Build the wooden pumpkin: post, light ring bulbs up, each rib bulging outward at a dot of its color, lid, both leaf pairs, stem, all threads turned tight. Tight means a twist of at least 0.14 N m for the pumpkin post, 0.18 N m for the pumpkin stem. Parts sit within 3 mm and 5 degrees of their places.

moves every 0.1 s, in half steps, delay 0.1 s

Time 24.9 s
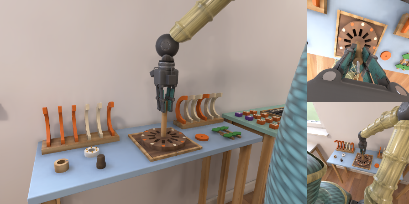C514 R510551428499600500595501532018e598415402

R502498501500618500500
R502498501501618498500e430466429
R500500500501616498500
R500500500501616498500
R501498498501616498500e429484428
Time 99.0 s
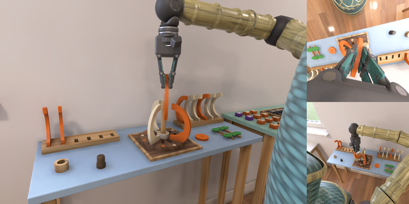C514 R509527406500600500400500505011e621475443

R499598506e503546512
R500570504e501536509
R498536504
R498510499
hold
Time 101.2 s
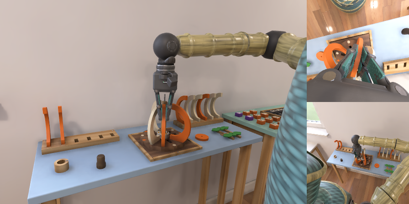C514 R508552408499600500400499506011e621488447

hold
R500500500500500500510
R498500499500500500507
R499498497
R501472498e499494497
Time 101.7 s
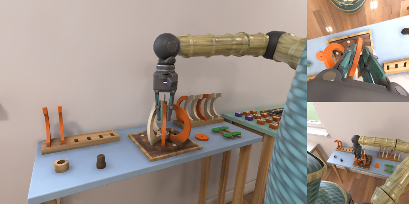C514 R508553409499600500400499506019e621488447

R500434500e501478494
R498410499e502460490
R494404499502502501500e498454488
R469418502501516498500e472456490
R436438507501536498500e437456490
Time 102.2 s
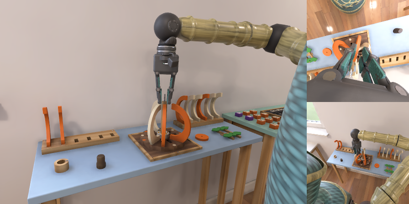C514 R507535409499600500400499506019e622481445

R402458510501564498500e409458489
R382474511502588501500e392458484
R375486512502600501500e386458477
R373496513502604501509e384462472
R373504513502604501500e383472467
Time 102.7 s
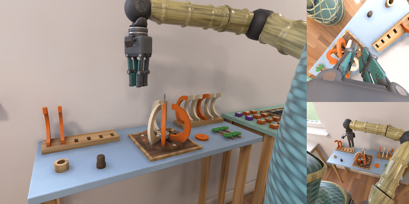C514 R481524411500600500425500566019e597469441

R373508513504604502500e383478463
R373512513504604502500e385484459
R373516513504602502500e384490455
R374522514504602502500e385496449
R374528514503604503500e385504444
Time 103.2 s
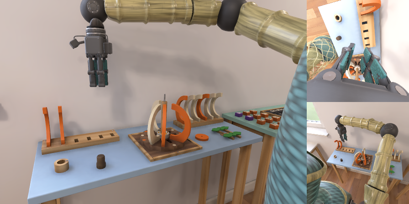C514 R446526415501600500513500599028e564463430

R376536514503602503500e385518442
R381546514504598502500e386532440
R404554511504572502500
R439558506501542503500
R470540504501520503500
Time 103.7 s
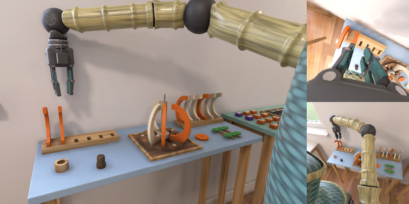C514 R414536418501600499585499553028e533469414

R489518504
hold
hold
R502500501
R502508501
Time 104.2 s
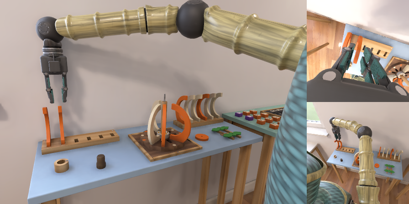C514 R410542419500600499589500545028e529473412

R502528501501502503500
R502544501e503522512
R501550503e500528511
R500544500e497522507
R501528498e499514506
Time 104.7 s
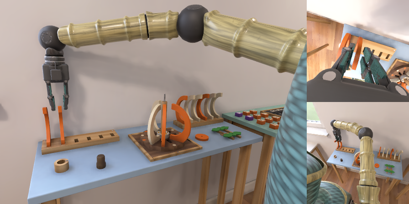C514 R411550419499600500589501545028e530477414

R501514498e501506503
R500506500
R500502500
R500500500500500500472
hold
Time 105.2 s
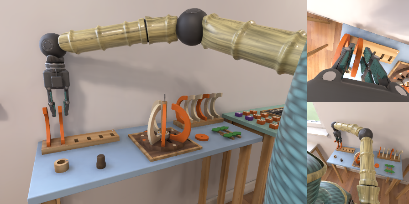C514 R411554419499600500589501545028e529478414

hold
hold
hold
hold
R500462500
R500424500e504466491
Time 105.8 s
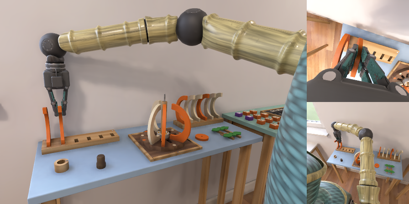C514 R411554419499600500589501545011e529478414

R507406499e509462493
R518414503500498500500e520458498
R553434514500492500500e551456522
R588448523500486500500e588456544
R614464529498480499500e609464555
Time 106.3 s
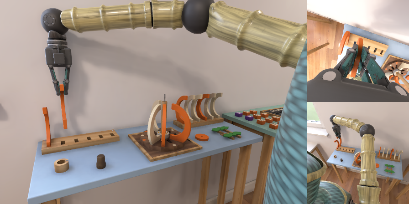C514 R416534420499600500588501547011e536467415

R621480532498478499500e617474557
R624494531499476497500e621482554
R624502529499476497500e618492549
R624508531498476499500e620500545
R624514531498478499500e621504539
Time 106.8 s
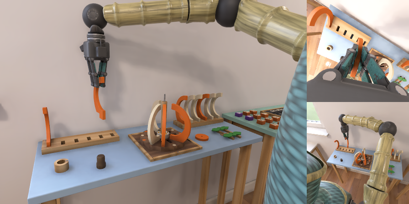C514 R448528429498600501577501564011e569460430

R624522529499478497500e618510533
R621528528499476497500e616520530
R615540525498476499500e613528526
R605552523500480500500e602532522
R574558514501488498500e570530515
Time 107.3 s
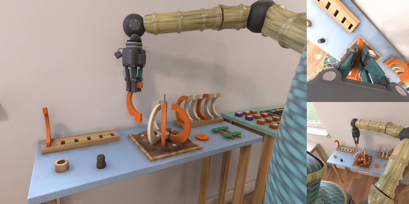C514 R482535437498600500561501579011e601464439

R539554506499494497500e533526510
R513536501
R503512499
hold
hold
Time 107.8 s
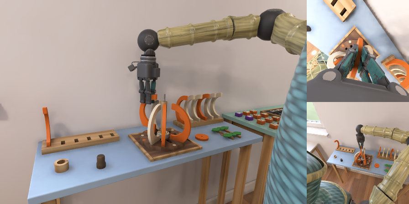C514 R492546439499600500555501583011e611469442

hold
R502504501
R504508502
R502510501
R500510500
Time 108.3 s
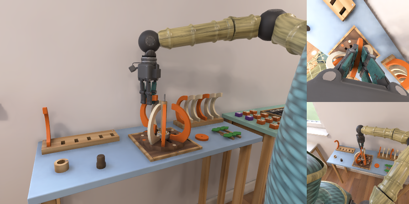C514 R493547439499600500556501583011e612470442

R500510500
R500510500
R500510500
R500510500
R501510498
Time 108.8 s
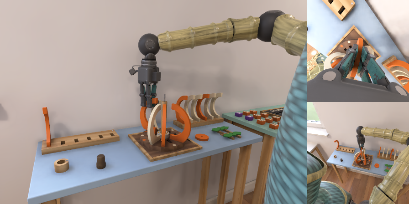C514 R493550439499600500556501583011e611471442

R499510497
R498510499
hold
R500502500
hold
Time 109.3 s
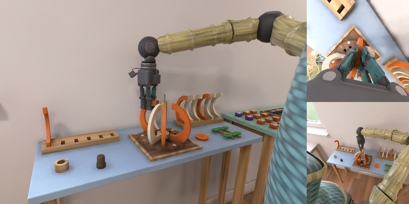C514 R493553439499600500556501583011e611471443

hold
R500500500500500500510
R500500500500500500507
hold
hold
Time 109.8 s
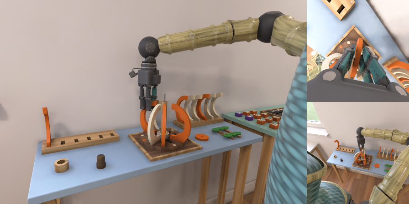C514 R493553439498600500556501583020e611471443

R499482497e502500501
R499448497e506488496
R494416498e504464486
R486394496500504500500e493454482
R465392490501508498500e472452479
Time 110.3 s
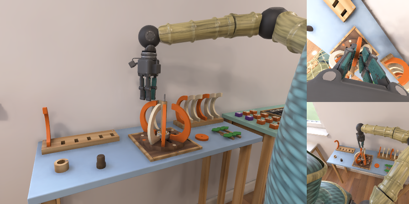C514 R492539439498600500556501583019e612468441

R436408481501514498500e440454478
R409432474500516500500e410460477
R391458471501518498500e393472476
R383480467501518498509e383484474
R382498467500518500500e384492472
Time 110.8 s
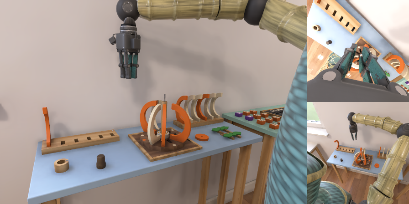C514 R470519433499600500567501574019e593457435

R383508467502518501500e385500468
R383516467502518501500e384510466
R383524467502518501500e386516462
R383532469502518501500e385522457
R385536468501518503500e389530455
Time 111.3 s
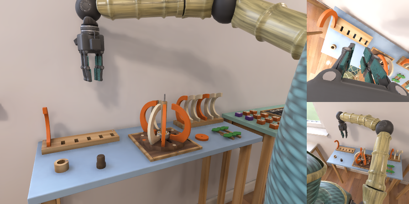C514 R438523424500600500579500561028e561458425

R387542469501518503500e390538451
R389546470502518501500e391544445
R393552471502516501500e393550441
R404554474501512503500e408552445
R430552481501508503500e430548459
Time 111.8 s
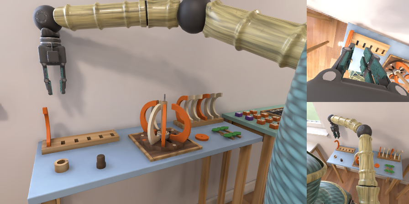C514 R408535416501600499588500548028e530469410

R459540489
R484520497
R497504501
hold
hold
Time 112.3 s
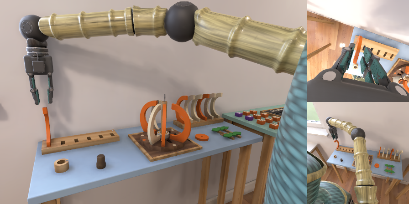C514 R400542414500600500589500546028e519476403

R499522502500502500500
R501542503
R502552501500502500500
R502548501
R501534498e501522509
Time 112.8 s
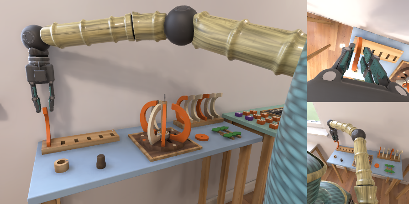C514 R400550414500600500590500544028e519479405

R500518500e501516507
R500508500e501506503
hold
hold
R500500500500500500472
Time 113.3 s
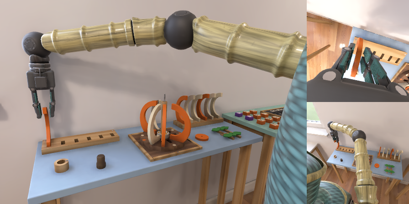C514 R400554414500600500590500544028e519482406

hold
hold
hold
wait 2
R500464500
R500428500
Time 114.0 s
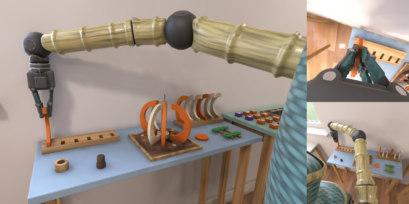C514 R400554414500600500590500544011e519482406

R505410498500498500500
R514418497500494500500e517464501
R545434502500482500500
R580450506500468500500
R605462508498454499500e601456565
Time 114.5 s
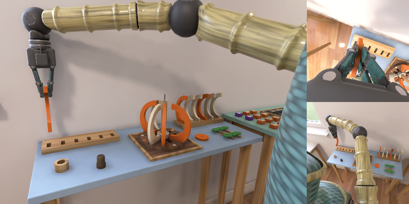C514 R405535414500600500586500550011e525471407

R617476507498442499500e612468570
R621490506499438497500e615478567
R624496505499438497500e615488562
R622502504499438497500e613498557
R621508506499436497500e612506552
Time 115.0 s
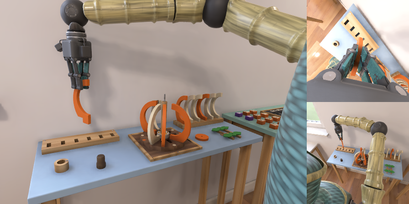C514 R436528416499600501550500587012e555462425

R621512508499436497500e614512549
R621516506499438497500e612518544
R621522506497438497500e612524539
R619530507499438497500e611530535
R612542507498442499500e607536529
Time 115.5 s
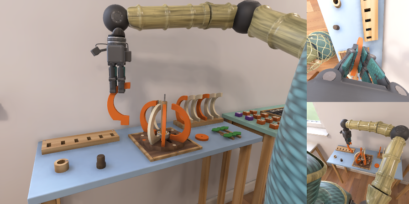C514 R469532417499600501492499600012e587465438

R602552505498450499500e596540524
R570556504499468497500e565536517
R538552503499484497500e530528511
R513534501
R503510499
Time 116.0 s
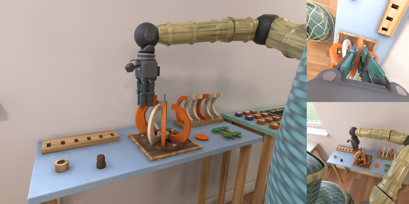C514 R491545419499600500456499590012e608474444

hold
hold
hold
R503500503
R507500505
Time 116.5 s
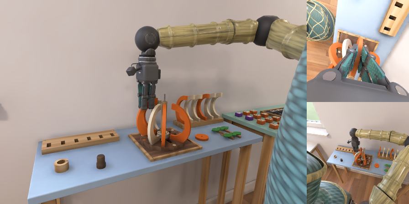C514 R492546419499600500456499590012e608475444

R505502504
R500508500
R498510499
R498510499
R498510499
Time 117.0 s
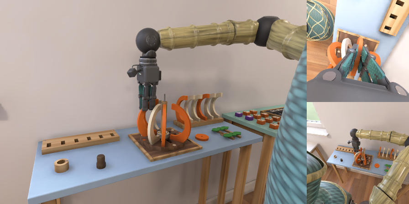C514 R492548420499600500456499590012e609475444

R498512499501500498500
R496512498
R497510497502500496500
R497508497
R498506499
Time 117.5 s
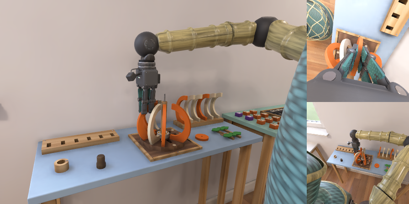C514 R492551419501600501456500590012e607476444

Re499508502
hold
hold
R498500499500502500510
R498500499500502500507
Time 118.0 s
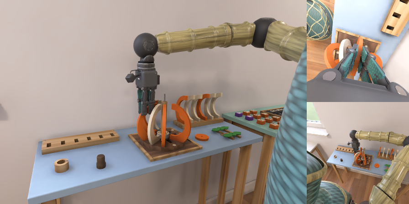C514 R492552419501600501456500590012e606477444

hold
hold
R501496498
R501468498
R500432500e506472492
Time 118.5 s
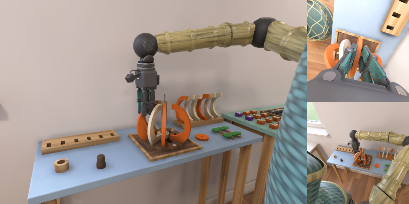C514 R492552419501600501456500590019e606476444

R500408500e507464488
R502404501e511460485
R516418520500512500500e521468487
R531438544500528500500e541478491
R551460570500548500500e560486493
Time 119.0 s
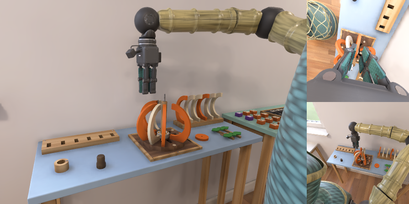C514 R493530421501600501460499591019e610467441

R563478586500564500509e570498495
R568490595500570500500e571504496
R568500595501570498500e568508494
R568508596503572499500e563512494
R568516595502572501500e561516496
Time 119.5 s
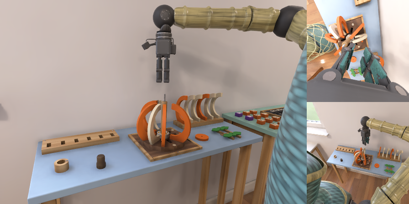C514 R510524444501600499516500599028e628467440

R569524593502572501500e556518496
R567530592503572499500e550520495
R562540590503570499500e543524497
R557550581502564501500e538526499
R543556557502546501500e526522500
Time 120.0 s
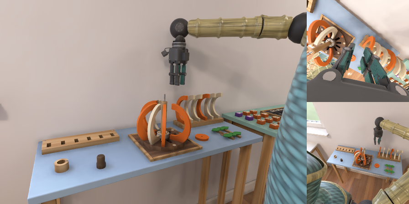C514 R529532471500600499576500565028e644473439

R526554535503526499500e514522504
R510534513501510498500
R499510502
hold
hold
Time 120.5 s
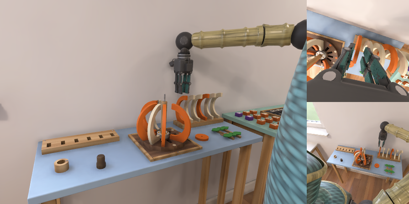C514 R535543480500600499589500545028e647477439

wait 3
R499498497
hold
hold
R497504501502502501500
R496514505
R497526503
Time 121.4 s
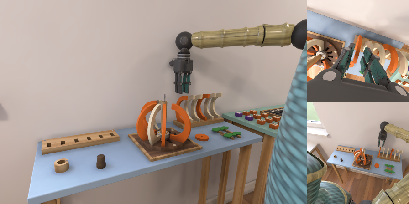C514 R535543480500600500589500545028e647477439

R499536502
R500540500
R499538497
R499528497
R501516498e503516503
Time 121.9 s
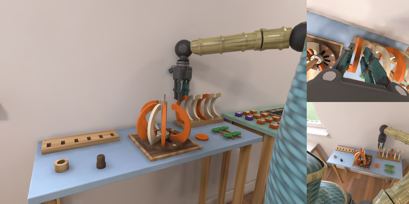C514 R535552480500600500589500545028e646480440

R500508500e501512503
hold
hold
R499498497500500500472
hold
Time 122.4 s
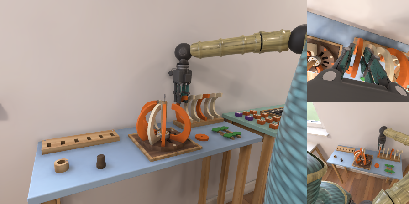C514 R535555481500600500589500545028e647482441

hold
hold
hold
hold
R499460497
R499420497
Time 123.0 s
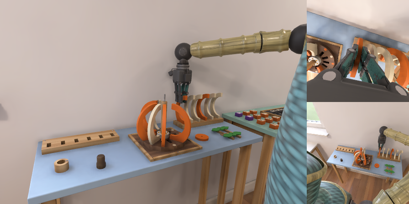C514 R535554480500600500589500545011e647482441

R494400493500504500500e498466490
R486402483500510500500e495468491
R468424458500520500500e479462493
R447450431500532500500e467464497
R429482411500538500500e454468500
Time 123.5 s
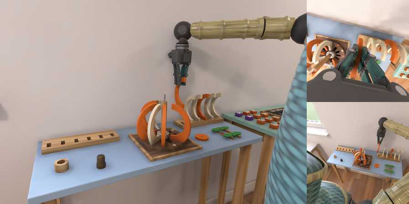C514 R530531474499600500594501534011e645472438

R424512402500540500500e449472502
R432544410500540500500e447484506
R441564420499538502500e453496508
R460572446499528502500e467510510
R481566472499516502500
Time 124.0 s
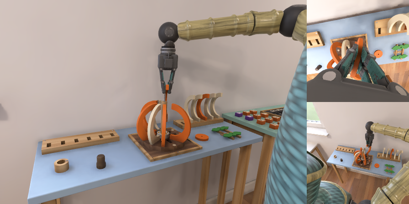C514 R512539450499600501600501498011e632466439

R494540489
hold
R501500498
hold
hold
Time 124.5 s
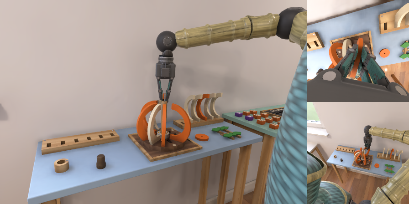C514 R510546448498600501600502494011e629468440

hold
hold
R500500500
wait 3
R501500498
R502504496
R502508496
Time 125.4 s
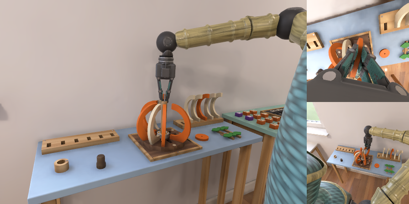C514 R511547448498600500600502494011e629468440

R501512498
R498512499
R498510499
R500510500
R501510498
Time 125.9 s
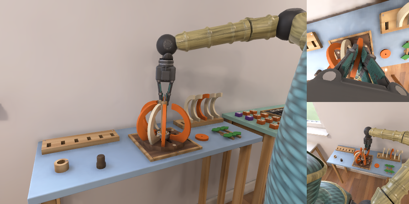C514 R511550448498600500600502494011e629469440

R500510500
R498510499
R498510499e500510504
R500506500
hold
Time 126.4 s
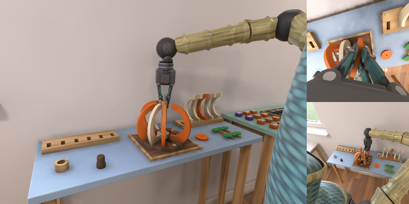C514 R511553448498600500600502494011e628470441

hold
hold
R499500497500502500510
R499500497500502500507
hold
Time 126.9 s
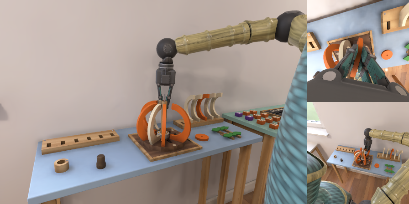C514 R511553448498600500600502493019e629471441

hold
R500486500
R500452500
R500420500e507472488
R500400500500498500500e506468485
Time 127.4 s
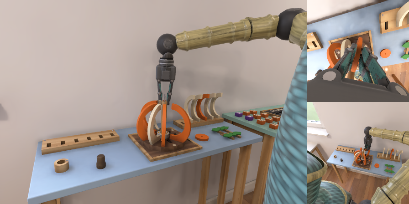C514 R511546448498600500600502493019e629468440

R508406508500494500500e511470485
R525426528501488498500e524484489
R546454550499480497500e537504494
R565484571498472499500e551522498
R577506585498466499509e559534499
